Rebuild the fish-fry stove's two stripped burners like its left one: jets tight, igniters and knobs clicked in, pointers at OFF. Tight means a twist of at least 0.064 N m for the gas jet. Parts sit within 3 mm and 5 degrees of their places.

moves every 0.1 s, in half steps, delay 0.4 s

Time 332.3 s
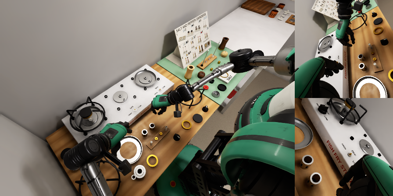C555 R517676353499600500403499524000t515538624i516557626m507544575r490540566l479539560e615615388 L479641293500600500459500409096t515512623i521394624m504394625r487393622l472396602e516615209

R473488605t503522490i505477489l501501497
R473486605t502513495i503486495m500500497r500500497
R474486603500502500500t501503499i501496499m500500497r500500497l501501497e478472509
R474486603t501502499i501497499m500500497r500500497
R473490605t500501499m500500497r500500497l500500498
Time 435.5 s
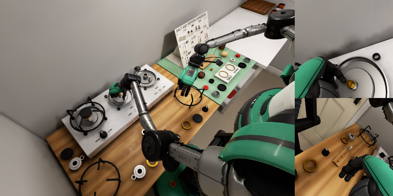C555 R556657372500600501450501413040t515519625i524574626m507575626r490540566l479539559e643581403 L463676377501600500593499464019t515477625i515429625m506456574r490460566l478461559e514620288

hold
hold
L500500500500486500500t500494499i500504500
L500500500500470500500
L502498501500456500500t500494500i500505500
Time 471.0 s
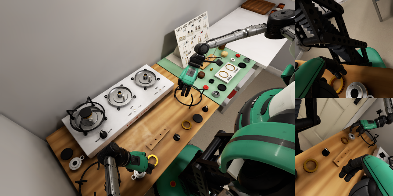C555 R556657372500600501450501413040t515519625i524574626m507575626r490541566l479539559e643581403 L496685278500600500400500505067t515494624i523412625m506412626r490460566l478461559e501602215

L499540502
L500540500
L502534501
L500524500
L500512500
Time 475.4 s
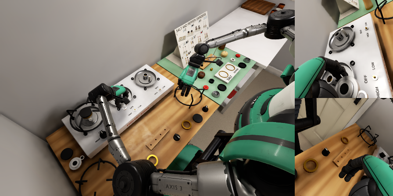C555 R556657372500600501450501413040t515519625i524574626m507575626r490541566l479539559e643581403 L469661361501600500474500404050t515486624i524421625m507420625r490457556l478458551e496612264

L490536524501488503500
L496520507
hold
hold
hold
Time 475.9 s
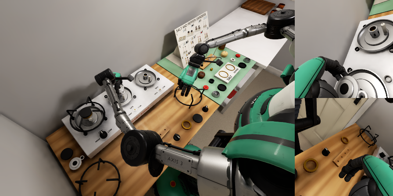C555 R556657372500600501450501413040t515519625i524574626m507575626r490541566l479539559e643581403 L463664379502600500503500400050t516486624i524421625m507421625r490457556l478458551e500609281

L500500500
L500502500499500502500
L498504499
L498508499500500504500
L498518499
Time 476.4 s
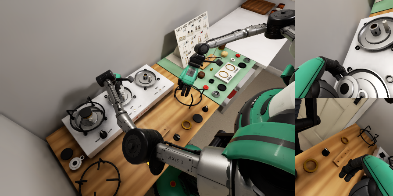C555 R556657372500600501450501413040t515519625i524574626m507575626r490541566l479539559e643581403 L463664379501600501503500400050t516486624i524421625m507421625r490457556l478458551e501609281

L501526498
L500524500
L500518500
L500510500t500476495i498513498m500512497
hold
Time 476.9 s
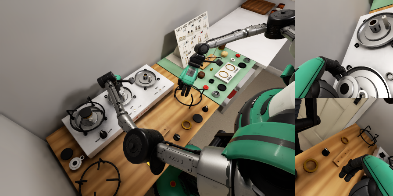C555 R556657372500600501450501413040t515519625i524574626m507575626r490541566l479539559e643581403 L462668379498600500503500400050t516486624i524421625m507421625r490457556l478458551e501610281

L501502498
hold
Lt501482497i499509499m500509498
Lt500494500i500503500m500503500
Lt500501500i500499500m500499500
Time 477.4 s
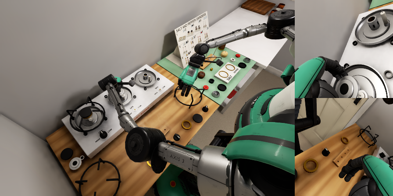C555 R556657372500600501450501413040t515519625i524574626m507575626r490541566l479539559e643581403 L463671379498600500503501400050t516486624i524421625m507421625r490457556l478458551e502611282

Lt500501500i500499500m500499500
Lt500501500i500498500m500498500
L500500500t500502500i500498500m500498500
Lt500506500i500494500m500495500r500501501l500501501
L500498500t500507500i500493500m500493500r500501502l501503503
Lt500505500i500495500m500495500r500502506l501503506
Lt500502500r500501504l500501504
Lr500503504l500500502
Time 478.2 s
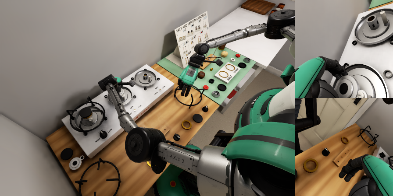C555 R556657372500600501450501413040t515519625i524574626m507575626r490541566l479539559e643581403 L463671379498600500503500400056t515489624i524418625m506418625r490457556l478458551e502611282

Lr500502503l500500502
Lr500501503
Lr500500502
Lr500500502l501500502
L500496500m500499500r500500502
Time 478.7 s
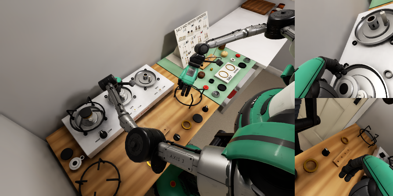C555 R556657372500600501450501413040t515519625i524574626m507575626r490541566l479539559e643581403 L463671379498600500503500400068t515495624i524412625m507412625r490460562l478460556e502611282

L501476498500502500500e488488492
L505456491500506500500r500499501l500500501e481488479
L518452464498516499500e478500451
L535464437499530497500e478512425
L544486419499540497500
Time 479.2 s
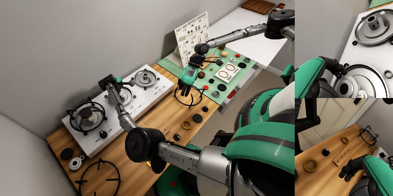C555 R556657372500600501450501413040t515519625i524574626m507575626r490540566l479539559e643581403 L463670379498600500503500400068t515495624i524412625m507412625r490461565l479461559e502611282

L548508412499542497500
L550520411499544497500
L550524411499544497500
L549524413499544497500
L548524412498544499500
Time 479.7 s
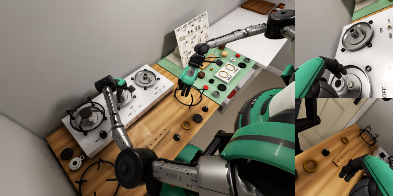C555 R556657371500600501450501413040t515519625i524574626m507575626r490540566l479539559e643581403 L471662362498600500475500403068t515495624i524412625m507411625r490460566l479461559e497613263

L550526411498544499500
L550526411499544497500
L548524412497544496500
L548524412497544496500
L549526413499544497500e505482446
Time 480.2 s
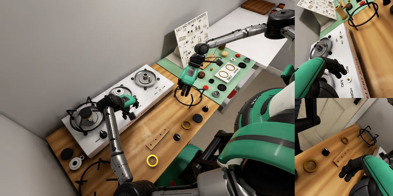C555 R556657372500600501450501413040t515519625i524574626m507575626r490541566l479539559e643581403 L485669339498600501439499421068t515495624i524412625m507411625r490460566l479461559e498615243

L550526411499544497500
L549524410498544499500
L549526410498544499500
L549530413499542497500
L546534420499540497500
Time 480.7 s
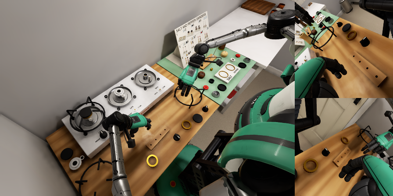C555 R556657372500600501450501413040t515519625i524574626m507575626r490541566l479539559e643581403 L497675317499600501414500448068t515495624i524412625m507411625r490460566l479461559e499612231

L534538439498532499500
L523538460498520499500
L510524480
L504508493500502500500
L500500500500502500500
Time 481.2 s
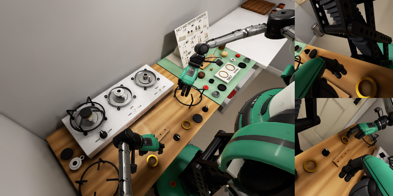C555 R556657371500600501450501413040t515519625i524574626m507575626r490541566l479539559e643581403 L510684293500600500401500487068t515495624i524412625m507411625r490460566l479461559e502606218

L500498500
hold
L500502500m500501500
L499516502
L499532502
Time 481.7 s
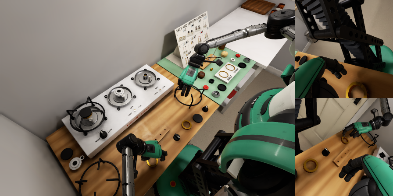C555 R556657372500600501450501413040t515519625i524574626m507575626r490541566l479539559e643581403 L511687291500600500400500491068t515495624i524412625m507411625r490460566l479461559e502607218

L500540500
L500540500
L502532501
L500524500
L500512500
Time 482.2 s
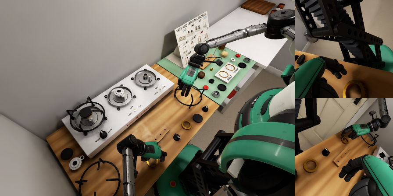C555 R556657372500600501450501413040t515519625i524574626m507575626r490541566l479539559e643581403 L511692291500600500400500491068t515495624i524412625m507412625r490460566l479461559e503609219

L500504500
hold
hold
Lt500494500i500505500m500505500
hold
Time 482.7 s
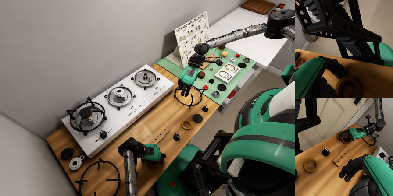C555 R556657372500600501450501413040t515519625i524574626m507575626r490540566l479539559e643581403 L511698291500600500400500491068t515495624i524412625m507412625r490460566l479461559e504613221

Li500505500
Lt500495500i500505500m500505500
Lt500496500i500505500m500505500
Lt500496500i500505500m500505500
Lt500501500i499500500m500502500
Lt500493500i499503500m500503500r500500499
Lt501485498i499507499m500506498r500500497l500500497
Lt501478497i500510499m499509498l501500497
Lm499509498r500500497
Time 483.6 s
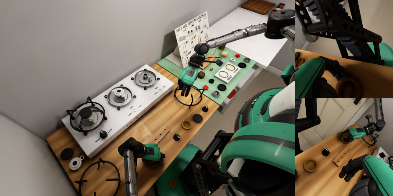C555 R556657372500600501450501413040t515519625i524574626m507575626r490541566l479539559e643581403 L511698291500600500400500491054t515488624i524420626m507419625r490460566l479461559e504613221

Lt501479497i499512499m500511498r500500497l501499498
Ll501499498
Lr500500497l500500498
Lr500500497l500500498
hold
Li499511498r500499497l500499498
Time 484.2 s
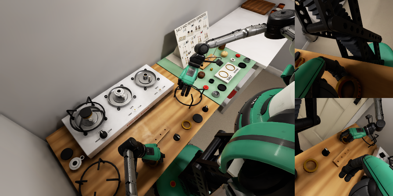C555 R556657372500600501450501413040t515519625i524574626m507575626r490541566l479539559e643581403 L511698291500600500400500491050t515486624i524421626m506421625r490460561l479460555e504613221

hold
L499486502
L498460504500498500500r499499499l500499499
L490436515500492500500
L481420533500482500500
L470424554500472500500r500498499l500499499
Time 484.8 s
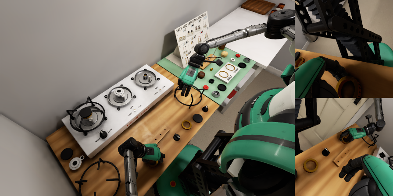C555 R556657372500600501450501413040t515519625i524574626m507575626r490540566l479539559e643581403 L511697291500600500400500491050t515486624i524421625m507421625r491459557l479459552e504613221

L462442570500464500500
L455458583500458500500e487510538
L451468587500456500500e488514545
L450474589500454500500e491518547
L451476590500454500500e492518550
